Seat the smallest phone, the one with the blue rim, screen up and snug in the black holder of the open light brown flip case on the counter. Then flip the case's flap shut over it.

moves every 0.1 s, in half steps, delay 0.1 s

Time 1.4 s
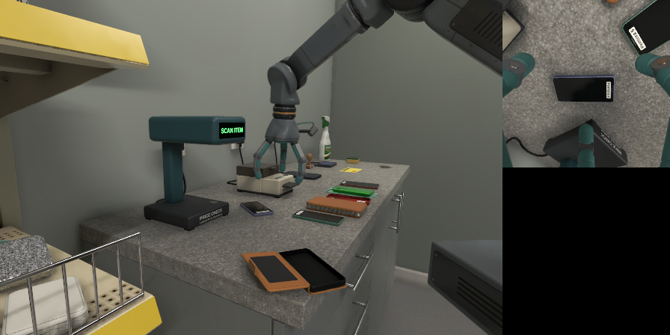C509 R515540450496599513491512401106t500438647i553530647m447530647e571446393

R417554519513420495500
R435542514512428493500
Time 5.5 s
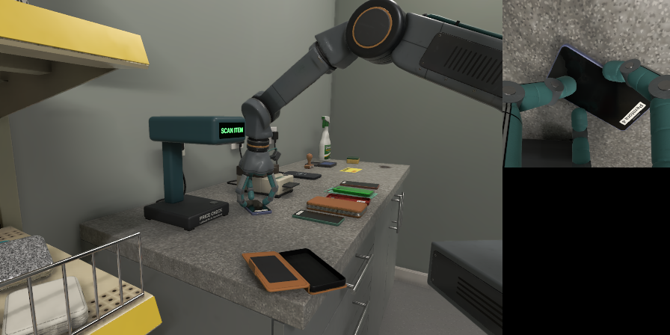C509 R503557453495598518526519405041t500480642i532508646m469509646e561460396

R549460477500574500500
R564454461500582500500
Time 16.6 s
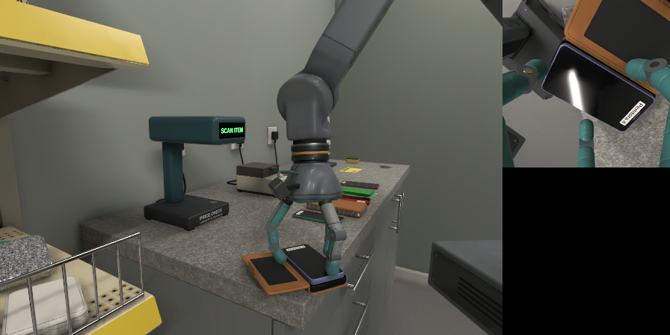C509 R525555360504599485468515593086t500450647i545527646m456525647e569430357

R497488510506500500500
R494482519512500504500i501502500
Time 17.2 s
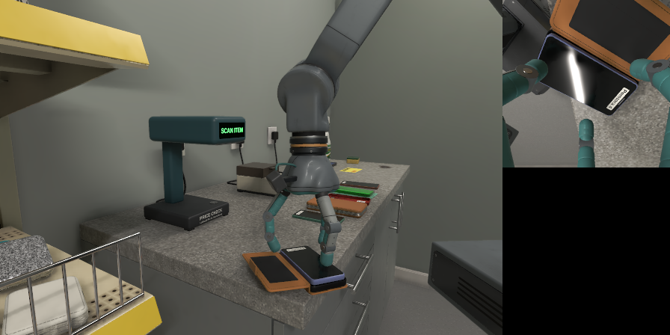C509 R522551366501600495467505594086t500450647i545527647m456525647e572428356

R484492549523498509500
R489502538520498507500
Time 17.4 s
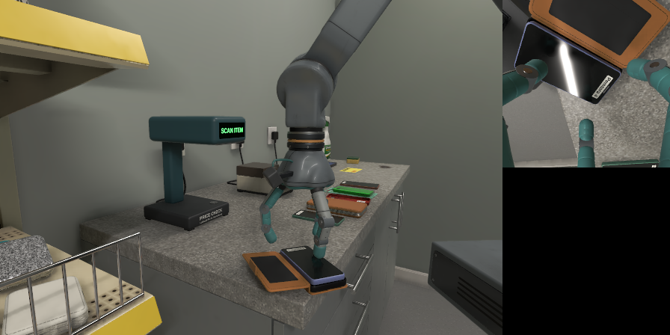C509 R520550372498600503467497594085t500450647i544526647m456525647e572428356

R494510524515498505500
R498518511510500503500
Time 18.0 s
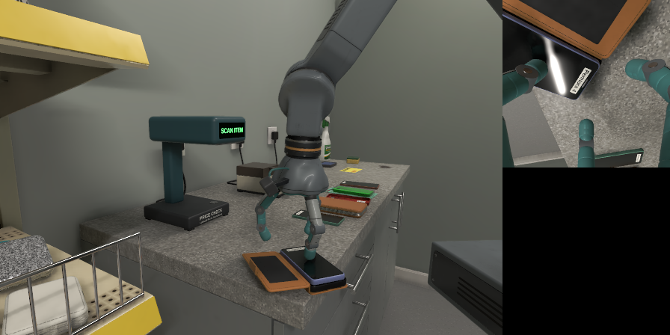C509 R519554375496599510467490594084t500450646i544525647m456525647e570430356

R503528501
R503528501
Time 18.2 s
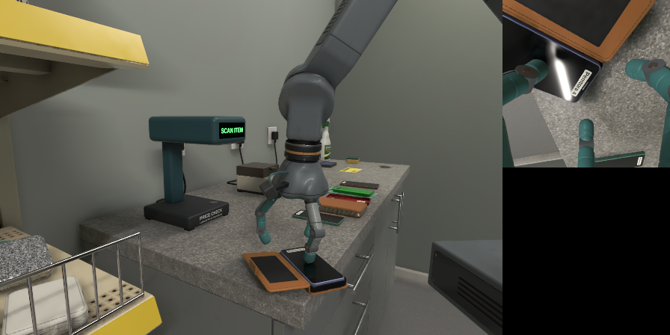C509 R519556375496600509467490594084t500451646i544525647m456525647e568431357

R503526501
R501528502t500498501
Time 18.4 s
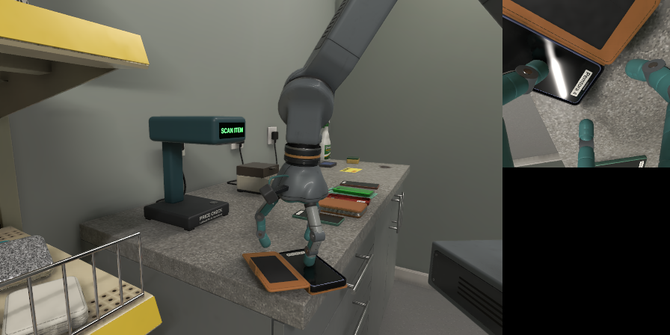C509 R519556375496600508467492594083t500452645i544525647m456525647e568431357

Rt500497502
Rt500495503
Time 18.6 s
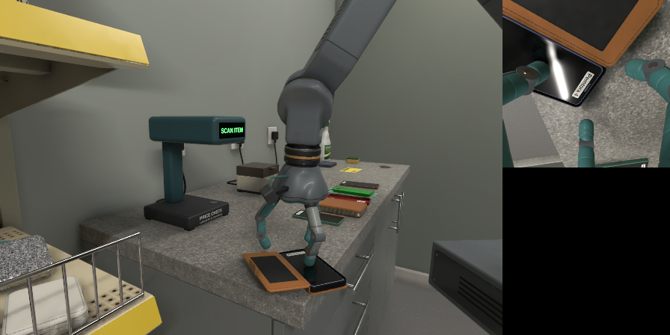C509 R519556374497600506467493594083t500453645i544525647m456525647e568432358

R501514508
R498502511t500493503
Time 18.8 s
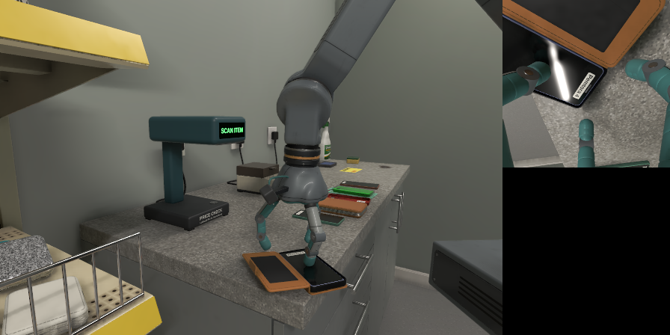C509 R519556374497600505466494594082t500454645i544525647m456525647e568432358

R493500515t500493503
R486500518t500493502
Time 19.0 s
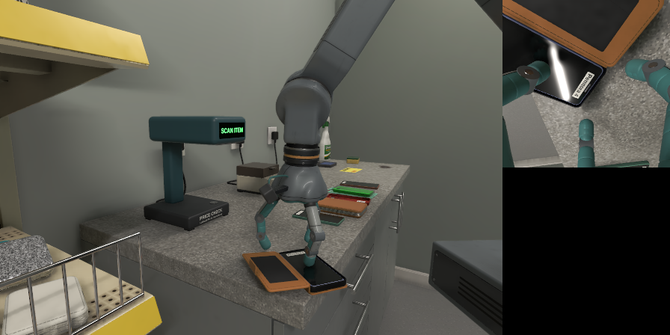C509 R519556375497600506466494594084t500451646i544525647m456525647e568432358

R476502522
R471504524
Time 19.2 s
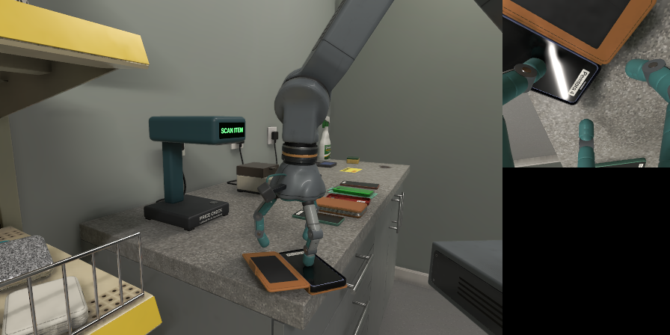C509 R517556377497600507466492594088t500445648i544525647m456525647e567432358

R471506524t500502500
R474504521t500505500
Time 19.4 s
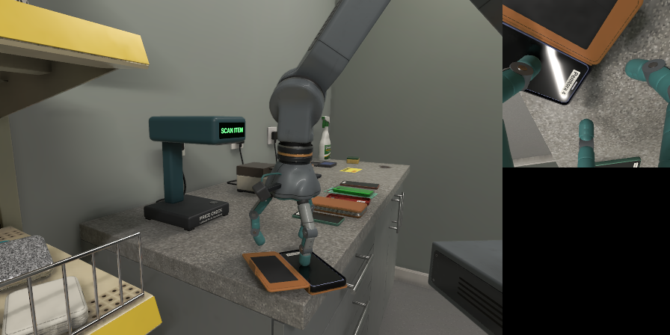C509 R515556378497600508466492594090t500442647i544525647m456525647e566433359

R480488516t500508500
R488470509t500509500
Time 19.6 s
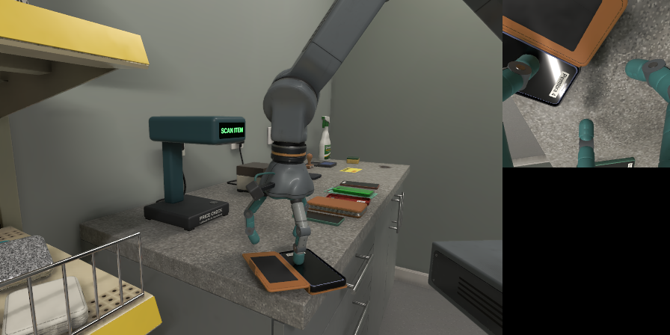C509 R513555380497600508467491594088t500445647i544525647m456525647e565434360

R489454483513500506500
R484448453523500509500t500502499
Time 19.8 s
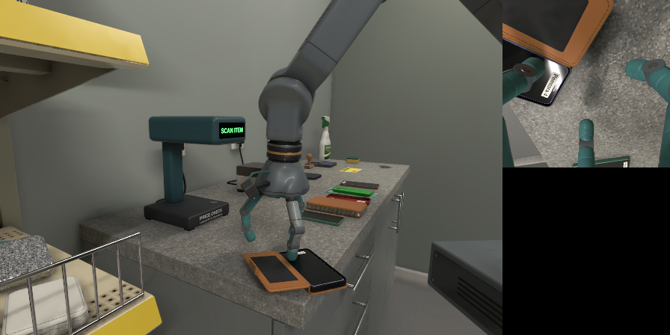C509 R512554380496600509467490594085t500450647i544525647m456525647e567433358

R472452421532500511500t500500499
R462460399537500514500
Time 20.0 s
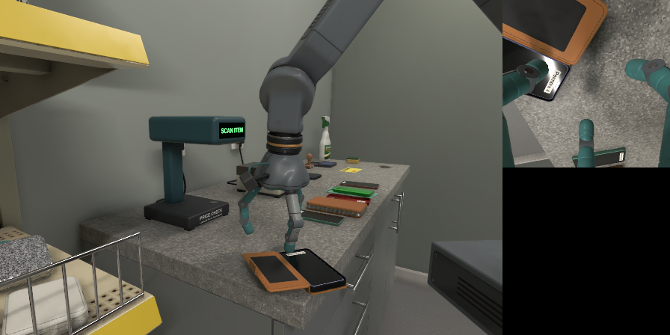C509 R510548374493598518467481592084t500451647i544525647m456525647e568430353

R453472387540500515500t500499500
R450482386540502515500
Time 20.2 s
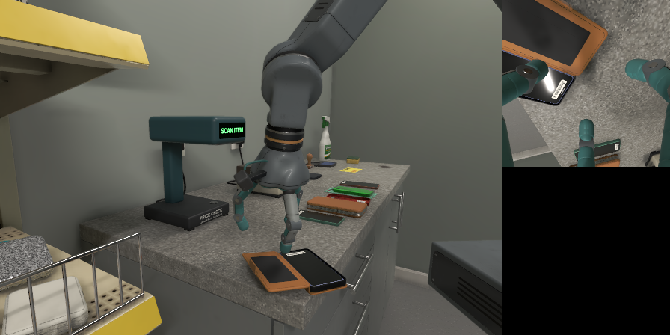C509 R507546368491596526468472590084t500450646i544525647m456525647e568430345

R456498401538502515500
R466512423534500515500
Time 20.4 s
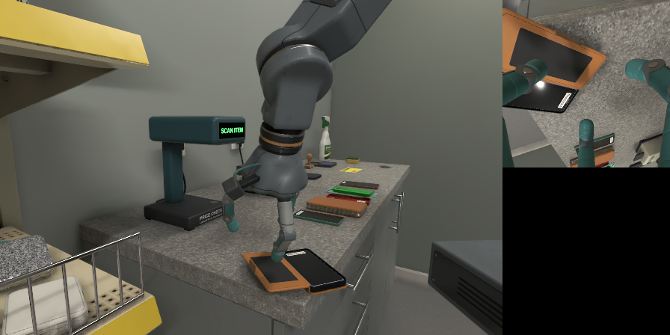C509 R502545357487591539470459586085t500450647i544525647m456525647e566431337

R480514452523500510500
hold
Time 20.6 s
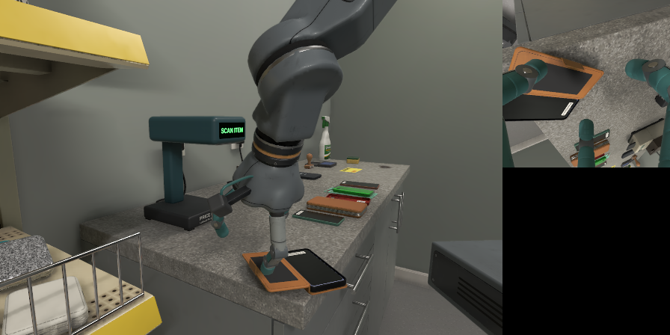C509 R500546353484587546471451582085t500450647i544525647m456525647e563434332

hold
hold
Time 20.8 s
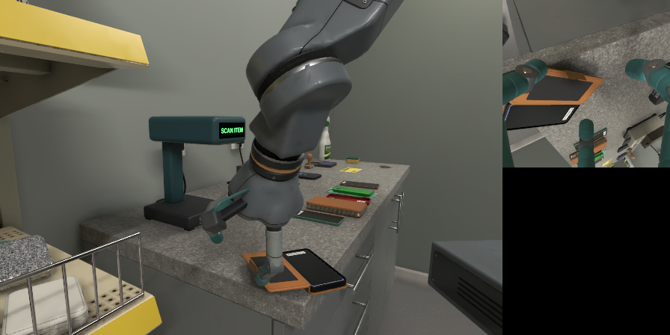C509 R499547352483586548472449581085t500450647i544525647m456525647e563435330

hold
hold
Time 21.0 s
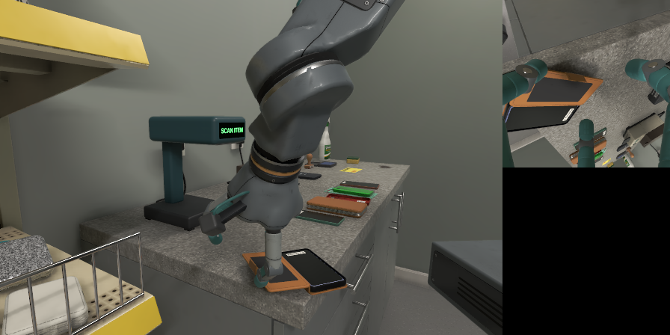C509 R499547352483586548472449581085t500450647i544525647m456525647e563435330

hold
hold
R501500504
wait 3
R510500488
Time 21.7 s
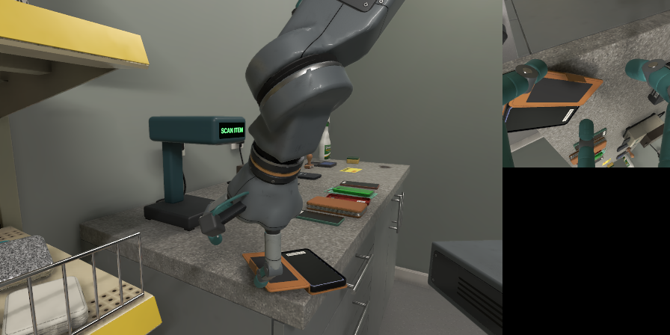C509 R499547352483586548472449581085t500450647i544525647m456525647e563435330

R520504475503500501500
R532512473
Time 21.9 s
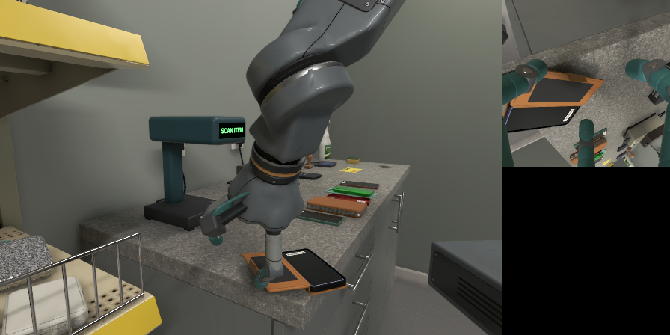C509 R501548349482586549472448581085t500450647i544525647m456525647e563435329

R537522479
R530526495
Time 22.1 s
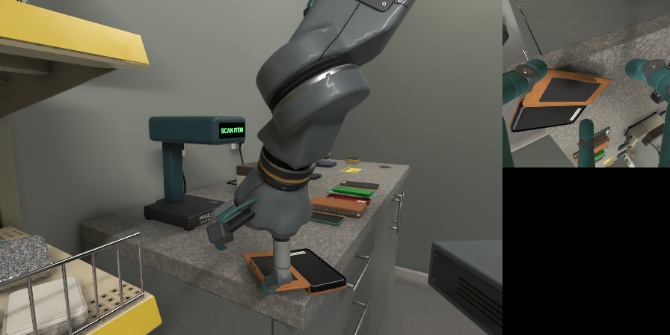C509 R504549348482585549472448581085t500450647i544525647m456525647e563434328

R521526505
R509518514
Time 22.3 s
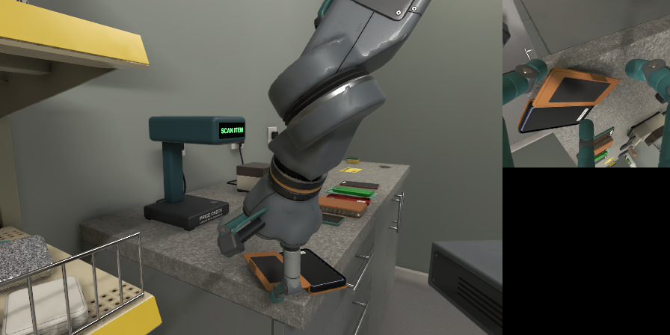C509 R505552348482585549472448580085t500450647i544525647m456525647e563435327

R503512518
R498504518
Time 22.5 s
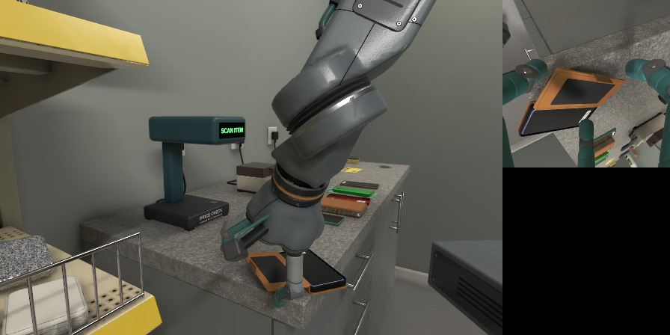C509 R505552349482585549472448581085t500450647i544525647m456525647e562435328

R498500516
R500490511
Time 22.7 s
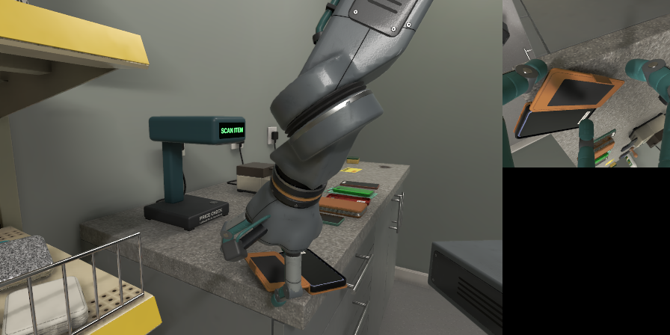C509 R505553350482585549472448581085t500450647i544525647m456525647e562436329

R504482509
R509470507
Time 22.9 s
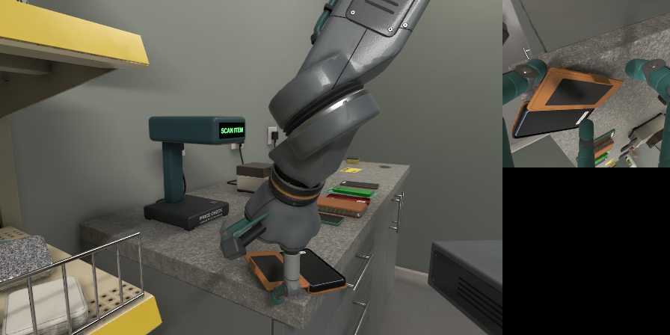C509 R505551351482585549472448581085t500449647i544525647m456525647e562435329

R516462509
R525458510t500501500
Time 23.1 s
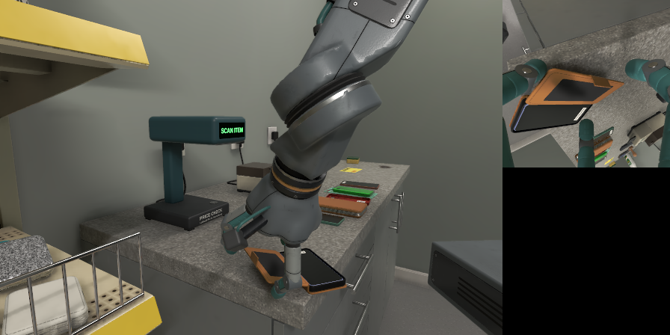C509 R506548352482585549472448581085t500449647i544525647m456525647e565433330

R532458511
R539464513
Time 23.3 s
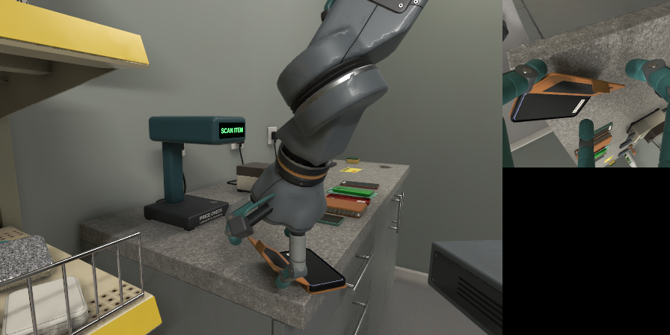C509 R509545352482585549472448581085t500450647i544525647m456525647e568431330

R542470516
R547480516
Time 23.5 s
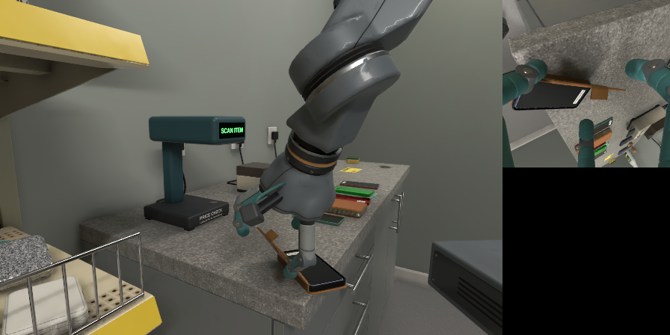C509 R511543353482585549472448581085t500450647i544525647m456525647e571428331

R547490516
R545498517
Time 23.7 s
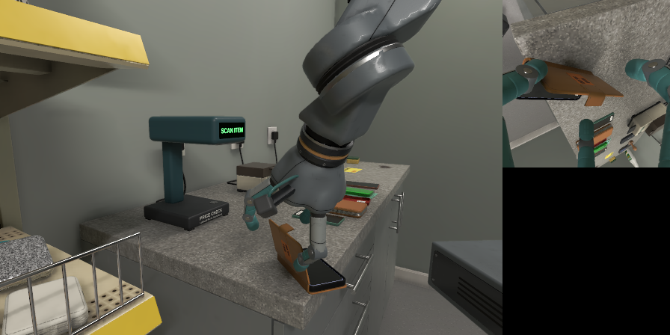C509 R516542355482585549472448581085t500450647i544525647m456525647e574426332

R542508516
R537514514
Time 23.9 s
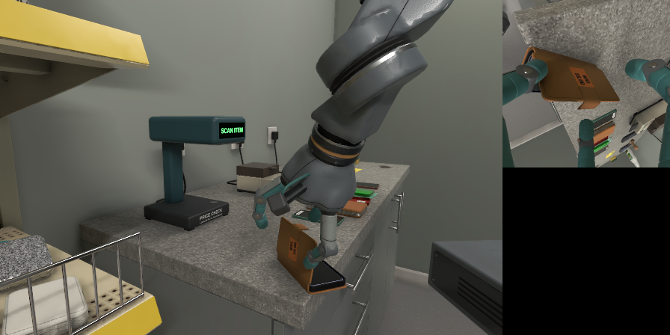C509 R518542356482585549472448581085t500450647i544525647m456525647e575425333

R534520511
R527524509
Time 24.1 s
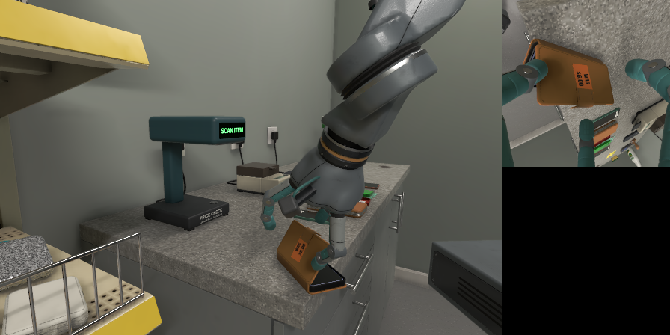C509 R521545357482585549472448581085t500450647i544525647m456525647e576425333

R521526509497500499500
R512510510494500496500
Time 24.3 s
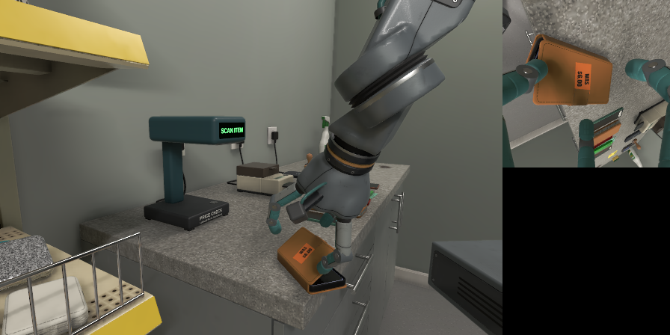C509 R523547357483586549472448581085t500450647i544525647m456525647e575426333

R506490517487500494500
R504480539478500493500
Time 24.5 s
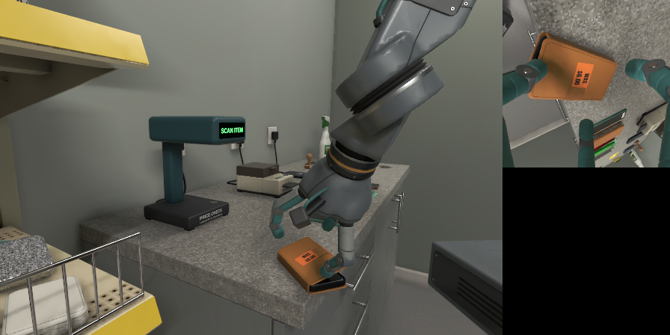C509 R523547358484587547471451582085t500450647i544525647m456525647e575425334

R505484569469500491500
R503494597463500488500
